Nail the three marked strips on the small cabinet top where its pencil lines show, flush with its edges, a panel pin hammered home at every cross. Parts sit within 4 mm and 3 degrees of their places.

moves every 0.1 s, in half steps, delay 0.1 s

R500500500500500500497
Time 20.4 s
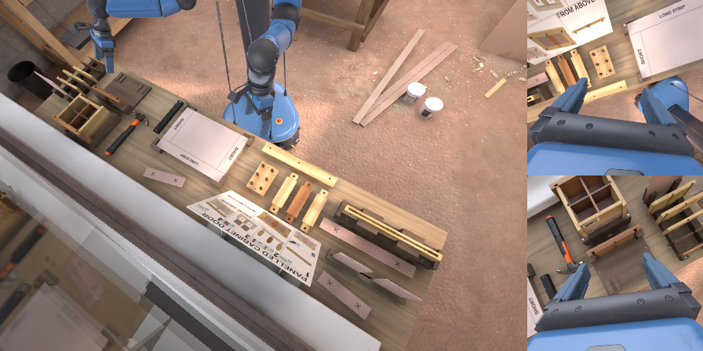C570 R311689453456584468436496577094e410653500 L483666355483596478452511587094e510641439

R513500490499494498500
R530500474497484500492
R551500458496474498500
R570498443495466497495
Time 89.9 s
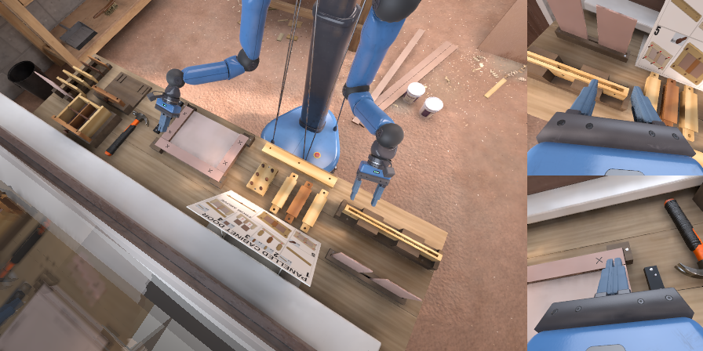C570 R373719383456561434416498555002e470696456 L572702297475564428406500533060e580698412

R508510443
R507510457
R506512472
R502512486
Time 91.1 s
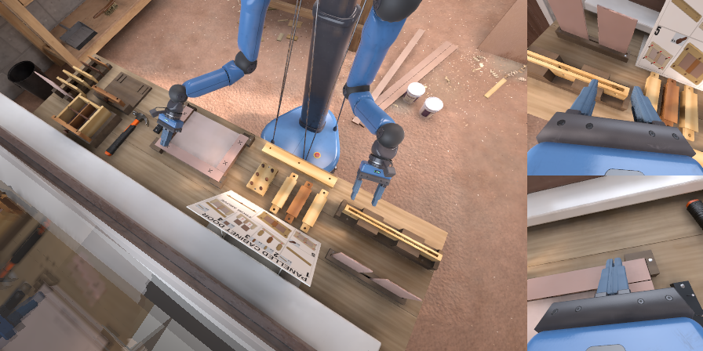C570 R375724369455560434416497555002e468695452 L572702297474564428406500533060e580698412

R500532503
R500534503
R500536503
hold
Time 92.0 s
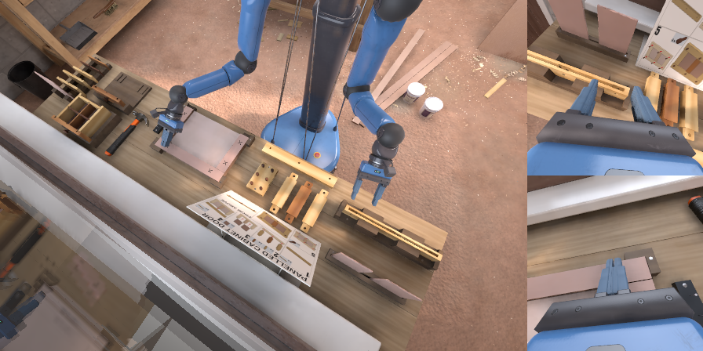C570 R375725370455560434416498555002e468695452 L572702297474564428406500533060e580698412

hold
R498526501
R500524503
hold
R498522501504500499500
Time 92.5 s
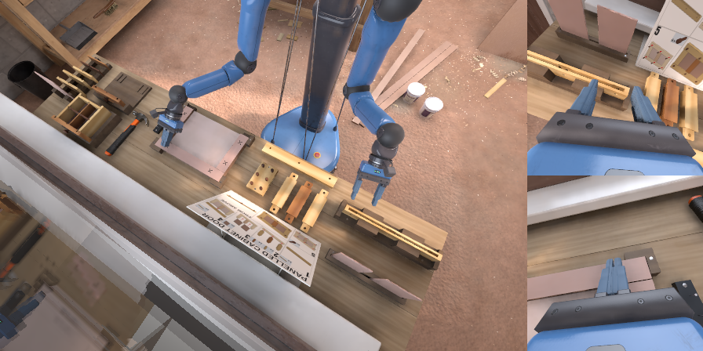C570 R375725370456561434416498555002e467695452 L572702297474564428406500533060e580698412

R498520501
R498518501
hold
R498516501
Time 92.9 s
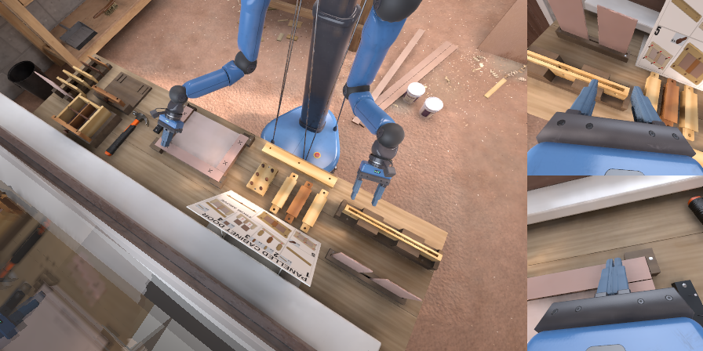C570 R375725370455561434416497555002e468695452 L572702297474564428406500533060e580698412

R498514501
R498514501502500499500
R498512501
R498510501
hold
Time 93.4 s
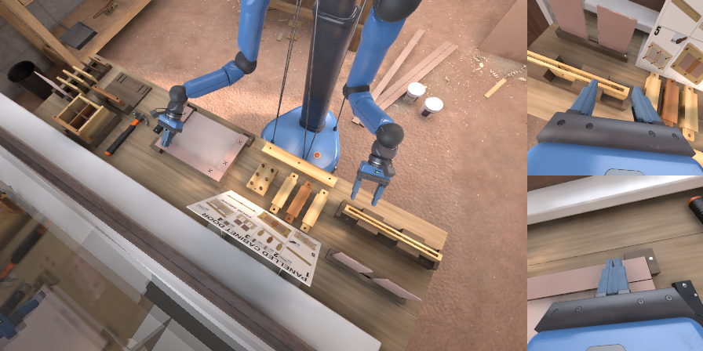C570 R375725370456561434416498555002e468695452 L572702297474564428406500533060e580698412

R498508501
R498506501
R498506501500500500500
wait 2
R500500500500500500500
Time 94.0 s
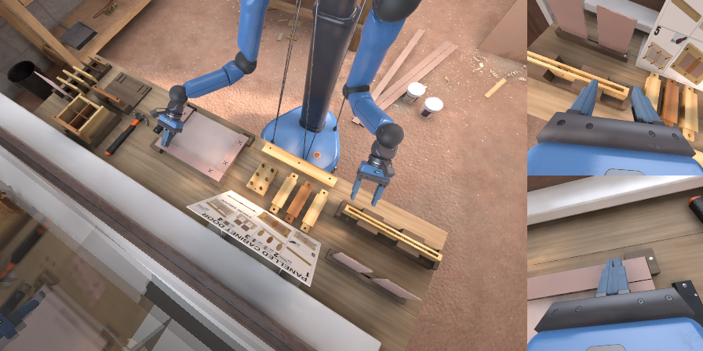C570 R375725370456561434416498555002e468695452 L572702297475564428406500533060e580698412

hold
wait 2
R498500501500500500516
R498504501
R498506501503500500500
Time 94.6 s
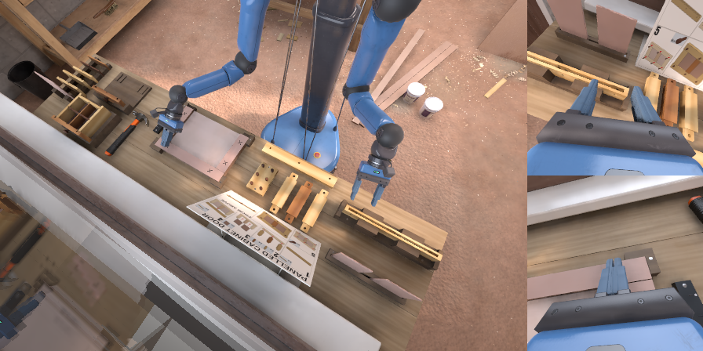C570 R375725370456561434416498554002e468695452 L572702297475564428406500533060e580698412

hold
hold
hold
hold
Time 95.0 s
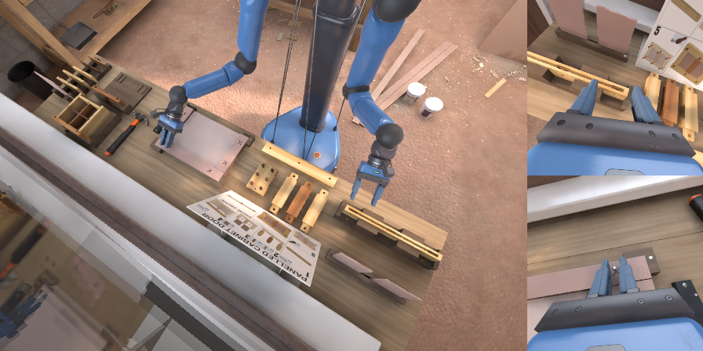C570 R375726370456561435416497554018e468695452 L572702297475564428406500533060e580698412

hold
hold
R500500500
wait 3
R500488500
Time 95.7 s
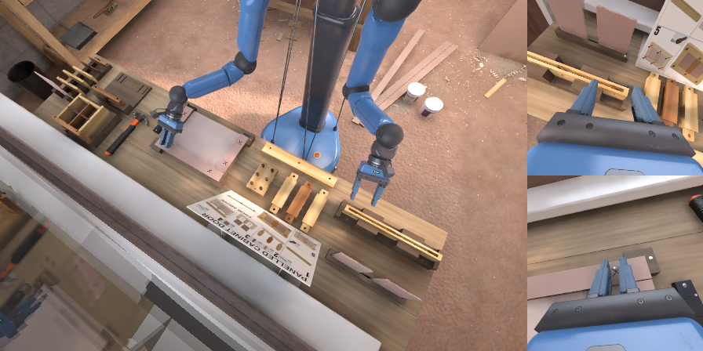C570 R375726370456561435416497554018e468695452 L572702297475564428406500533060e580698412

R502476499
R502472499498500501500
R501474502
R500478516
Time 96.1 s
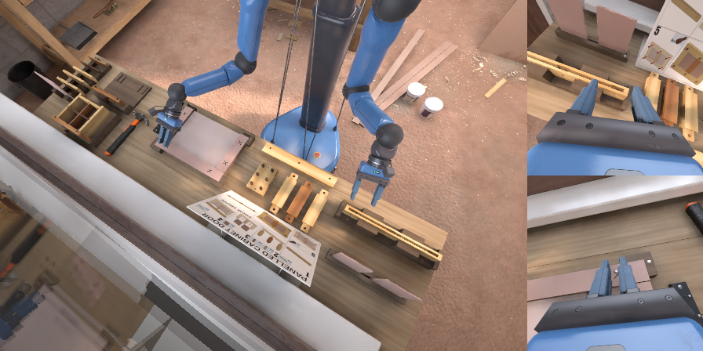C570 R375721370455561434416497554018e468695452 L572702297475564428406500533060e580698412

R500482536500500500504
R498490562499500498500
R496498589499498498506
R496502602
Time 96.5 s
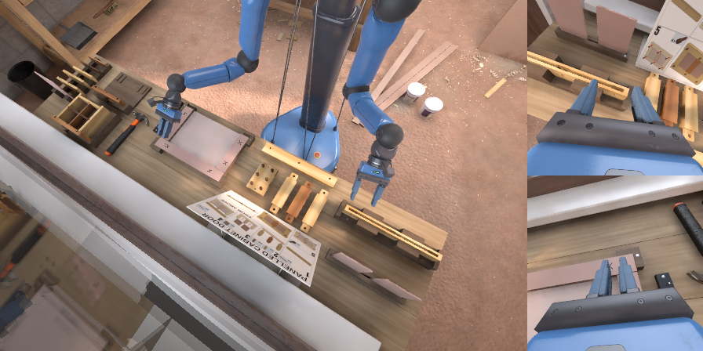C570 R375718380456561434416498554019e470696455 L572702297475564428406500533060e580698412

R496504605499500498503
R495504603
R495504603500498500500
R495506601502498499500
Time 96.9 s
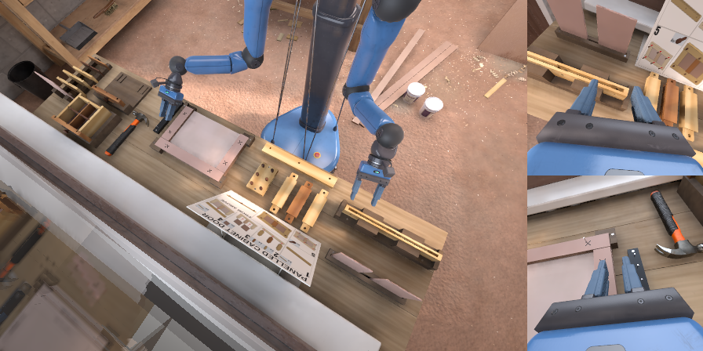C570 R374719404457560433416499554027e475697462 L572702297475564428406500533060e580698412

R496504595500500497503
R497510571
R498518542
R498516520
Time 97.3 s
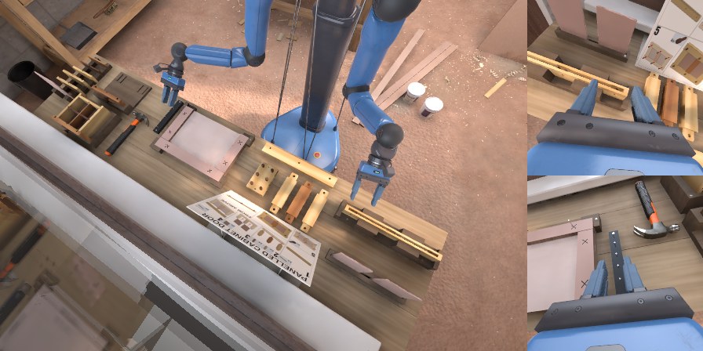C570 R373721422458561433415500553030e477698465 L572702297475564428406500533060e580698412

hold
hold
hold
hold
R502518499500498500488
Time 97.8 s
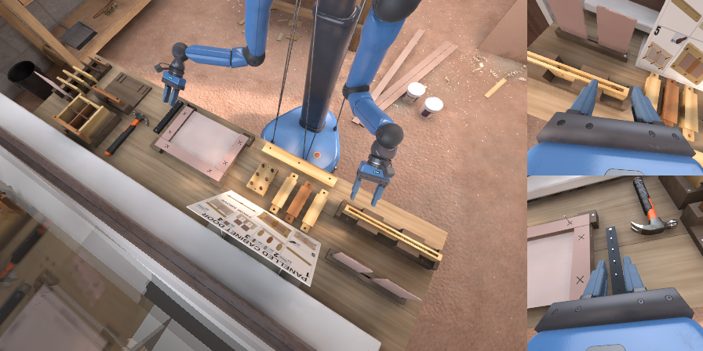C570 R373722423458561433415500553030e477698465 L572702297475564428406500533060e580698412

R503534498
R502534499
R500526500
R500516500
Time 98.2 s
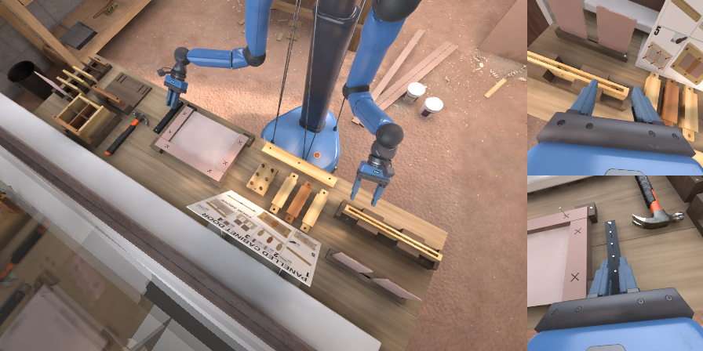C570 R373728423458561432415500553018e478698465 L572702297475564428406500533060e580698412

hold
hold
R500498500500500500482
hold
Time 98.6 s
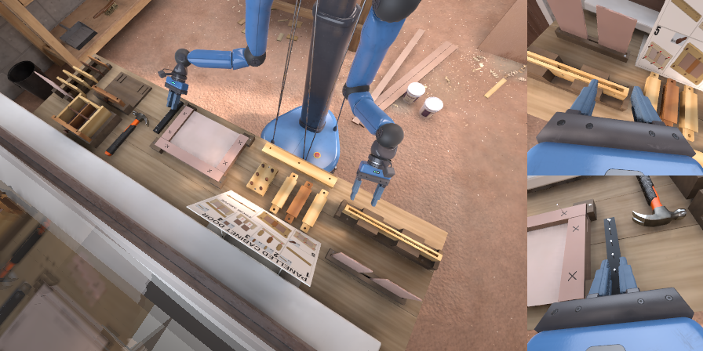C570 R373730423458561433415500553011e478698465 L572702297475564428406500533060e580698412

hold
hold
hold
hold
R500492500
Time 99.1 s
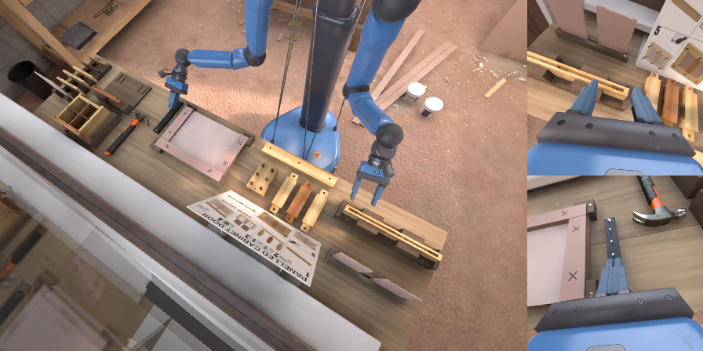C570 R374730423458561432415500552002e478698465 L572702297475564428406500533060e580698412

R500484500
R500482500
R500482500
R505472493500498500500
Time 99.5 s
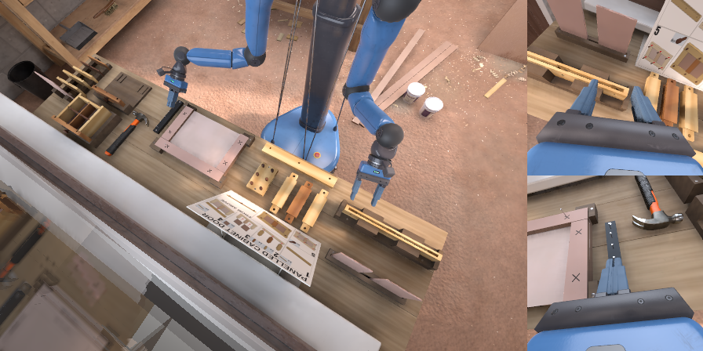C570 R373726423458561433415500553002e478698465 L572702297475564428406500533060e580698412

R512462480500496500500
R530472454500490500500
R543486428498484501500
R551494416498482501500
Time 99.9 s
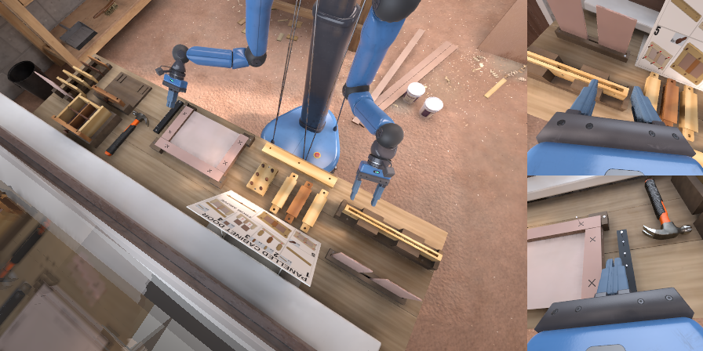C570 R378720415462561430412500548002e478698465 L572702297475564428406500533060e580698412

R555498414500482500500
R555498414501482502500
R553498415501480502500
R553498415500480500500
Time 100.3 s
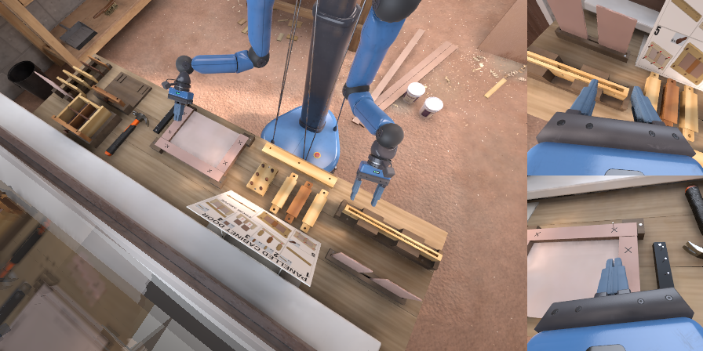C570 R390720396471561426406498535002e482698463 L572702297475564428406500533060e580698412

R553496412498482501500
R553496412498482501500
R553498415500480500500
R554498417500480500500
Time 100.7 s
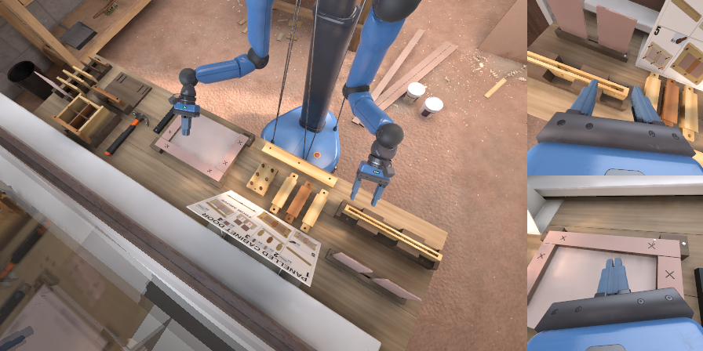C570 R402719376482561423402498521002e481698461 L572702297475564428406500533060e580698412

R554496417500482500500
R551496419500482500500
R546498426500484500500
R534498443500488500500
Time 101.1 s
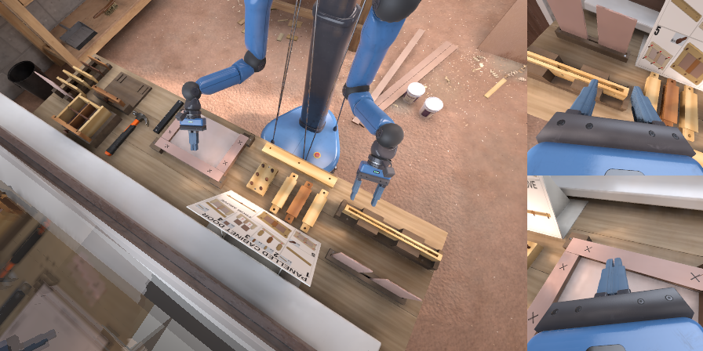C570 R413719358493561421400497507002e478697456 L572702297475564428406500533060e580698412

R524498463500492500500
R512498483
R505498496500498500500
hold
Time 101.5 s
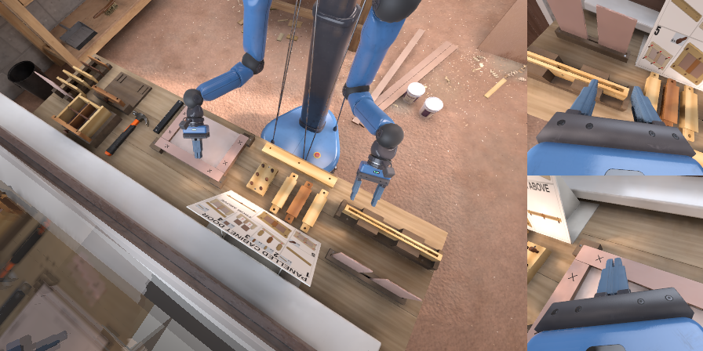C570 R418719351497561421400497502002e476696453 L572702297475564428406500533060e580698412

R498500501
hold
hold
hold
R514500482
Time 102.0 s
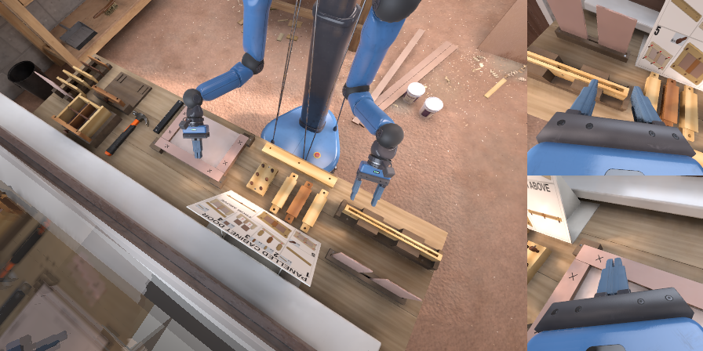C570 R418719351497561421400497502002e476696452 L572702297475564428406500533060e580698412

R529502462499500498500
R535504454
R535508454
R527512463
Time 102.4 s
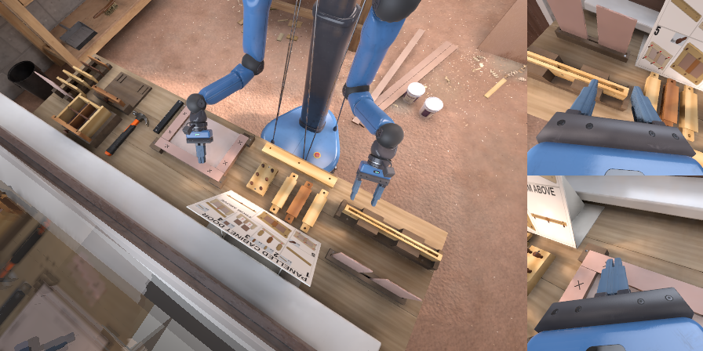C570 R423719344497561421400498502002e476696450 L572702297475564428406500533060e580698412

R518514478
R508512491
R502512499
R500512500
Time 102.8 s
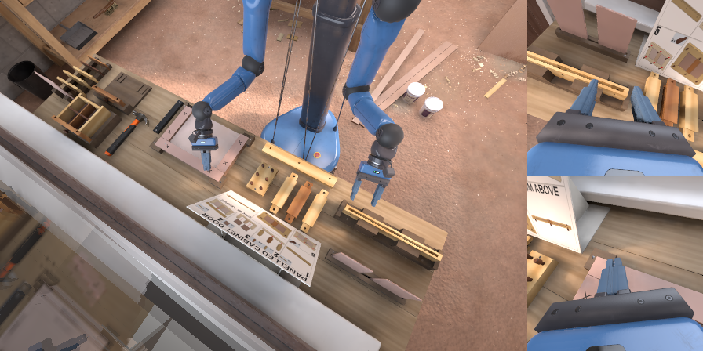C570 R427722338497561421400498502002e476696448 L572702297475564428406500533060e580698412

R500510500
R501510502503500500500
R500514503504500499500
R500518503
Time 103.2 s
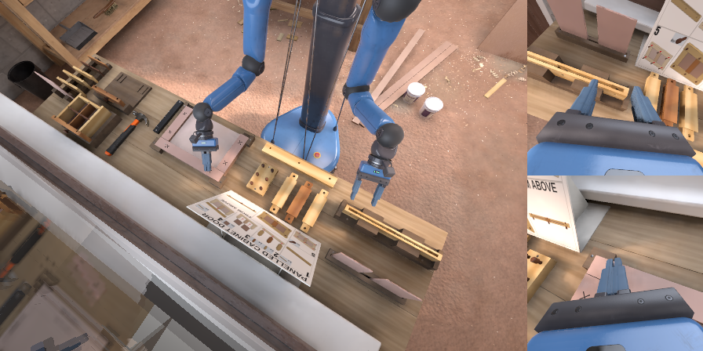C570 R427724338497561421400498502002e476696449 L572702297475564428406500533060e580698412

R500522503506500498500
R500526503
R500530503
R498532501
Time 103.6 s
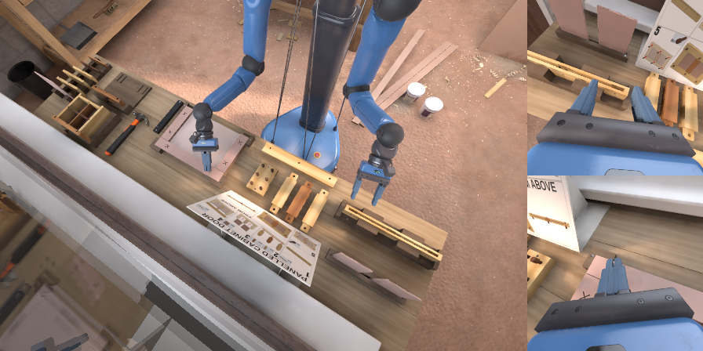C570 R427724338497561421400498502002e476696448 L572702297474564427406500533060e580698412

R498532501
R498530501507500499500
R498530501
hold
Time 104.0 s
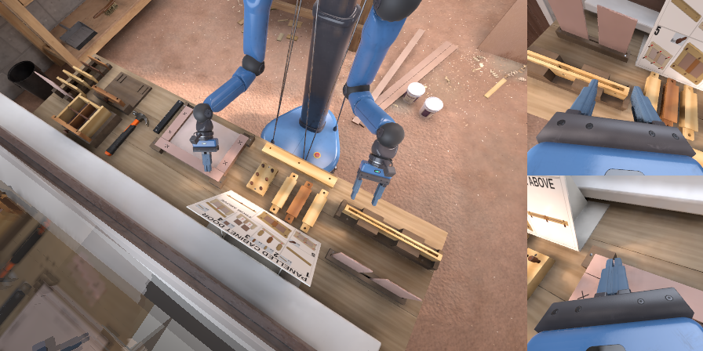C570 R427725338497561421400498502002e476696448 L572702297474564427406500533060e580698412

hold
R500526500
R500524500
R498520501504500499500
R498518501
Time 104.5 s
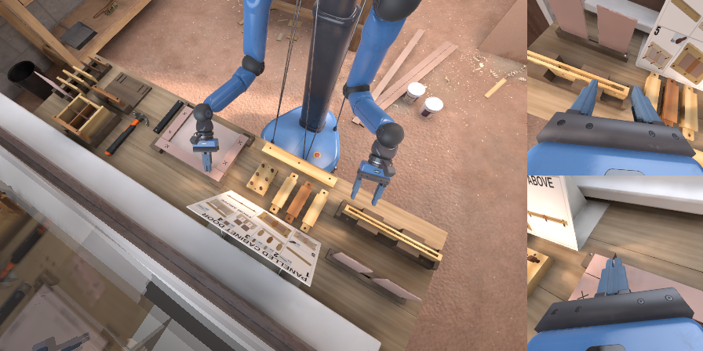C570 R427725338497561421400498502002e476696448 L572702297474564427406500533060e580698412

R498516501
R500512500503500500500
R500510500
R498508501502500499516
hold
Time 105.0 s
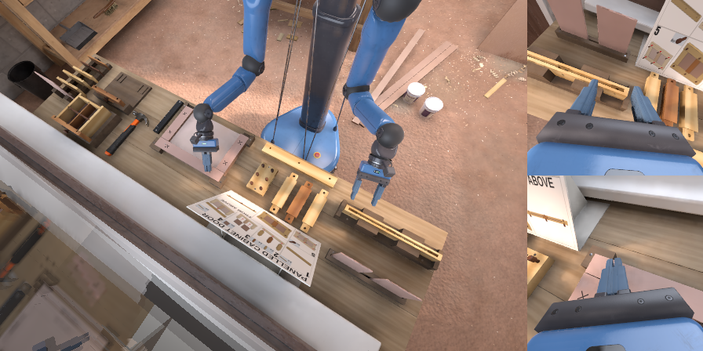C570 R427725338497561421400497502002e476696448 L572702297475564428406500533060e580698412

hold
hold
R499500498
hold
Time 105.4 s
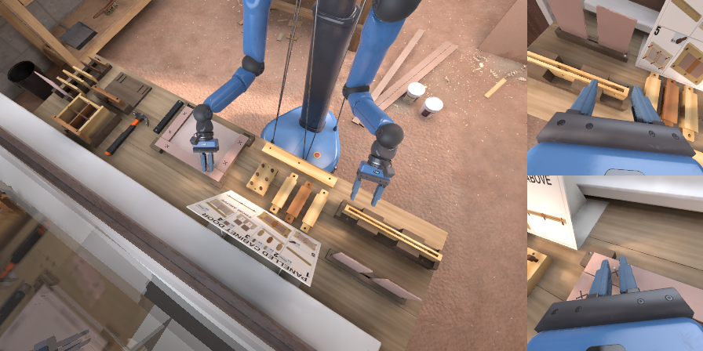C570 R427726338497562421400498502018e476696448 L572702297475564428406500533060e580698412

hold
hold
hold
hold
hold
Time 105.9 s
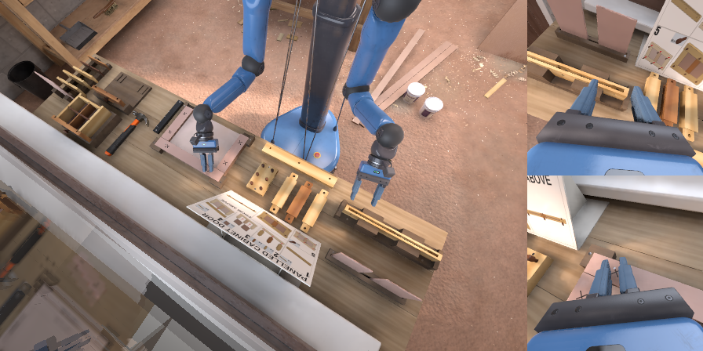C570 R427726338497562421400498502018e476696448 L572702297475564428406500533060e580698412

hold
R500496500
R500486500
R501474502498500501500
R503470500
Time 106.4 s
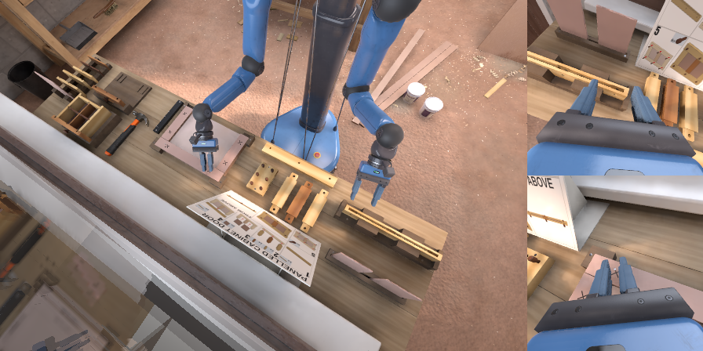C570 R427724338497562421400498502018e476696448 L572702297475564428406500533060e580698412

R500474503
R490478513499502498500
R478484530499506498503
R462492552500512500500
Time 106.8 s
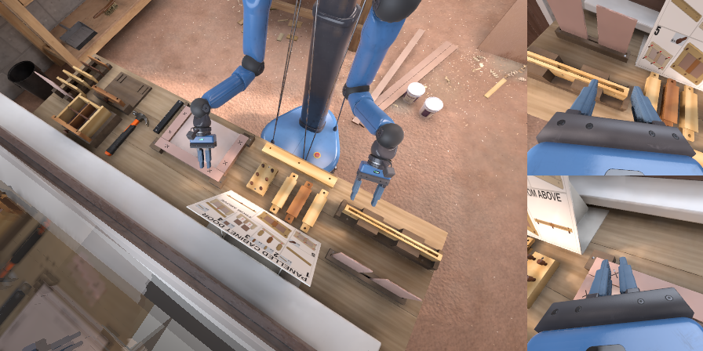C570 R426719340496561421400498503018e476696449 L572702297475564428406500533060e580698412

R446498570500514500500
R440502580500516500500
R439502581500516500500
R439502581500516500500
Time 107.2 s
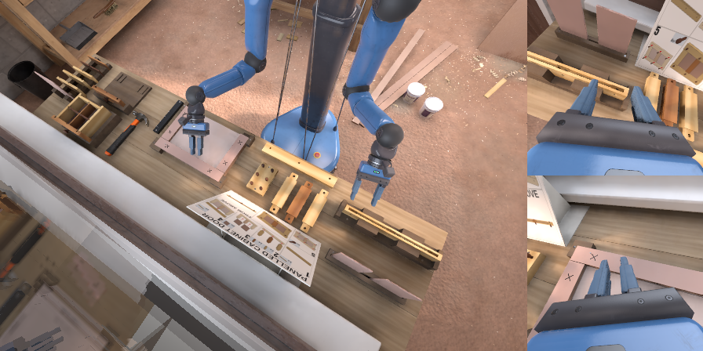C570 R414718356488561422401498514021e478697455 L572702297475564428406500533060e580698412

R439502581500516500503
R439504581500516500500
R439502581499518498500
R439502581502518499500
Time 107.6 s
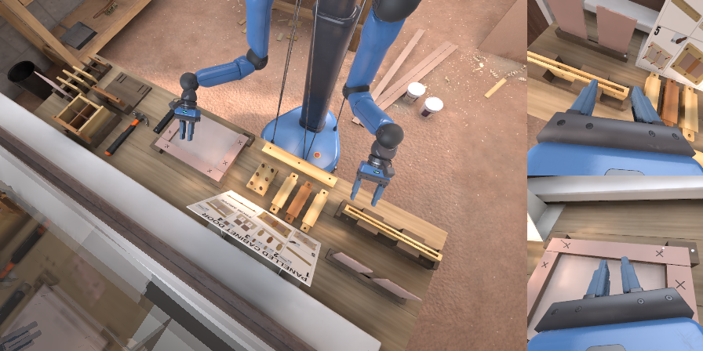C570 R400719375478561423404499526024e480698460 L572702297475564428406500533060e580698412

R439502581502516499503
R439502581500516500500
R439504581500516500500
R439502581500518500500
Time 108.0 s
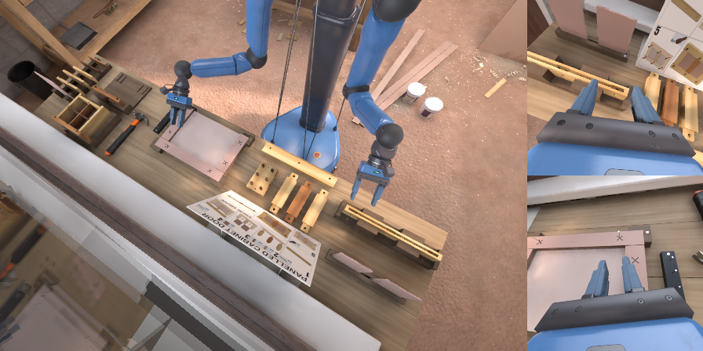C570 R387719393469561427408500538027e479698462 L572702297475564428406500533060e580698412

R439502581502518499503
R442502578502516499500
R447502572500514500500
R463510550500510500500
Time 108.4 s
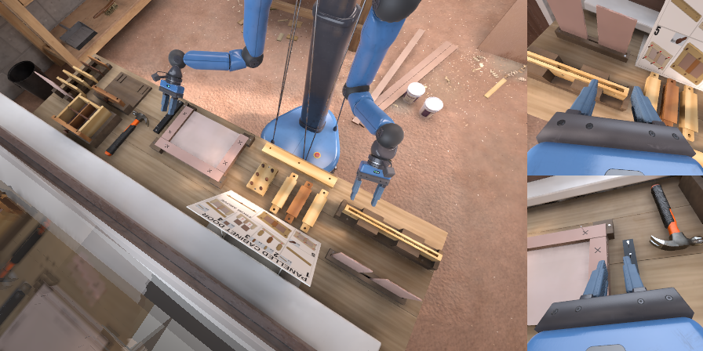C570 R373720411461561431413500550030e475697463 L572702297475564428406500533060e580698412

R479518529500506500500
R491512512
hold
R500500500
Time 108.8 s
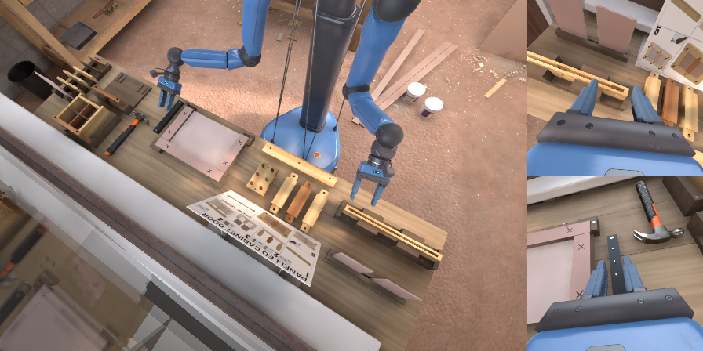C570 R369722417458561432415500553030e473697464 L572702297475564428406500533060e580698412

hold
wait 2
R502518499503502500488
R504534499
R503534500
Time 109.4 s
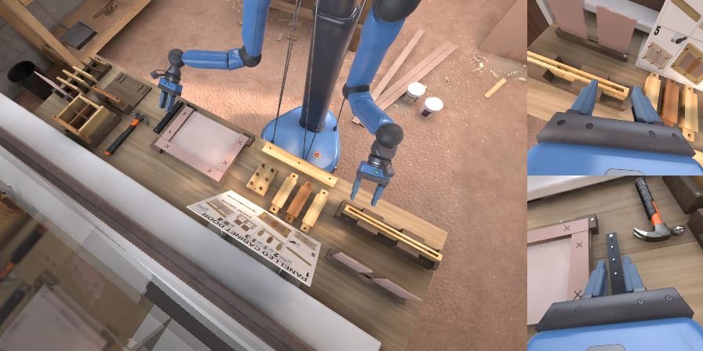C570 R369725417458562434415500553029e473697464 L572702297475564428406500533060e580698412

R501526502
R500512500
hold
R500500500
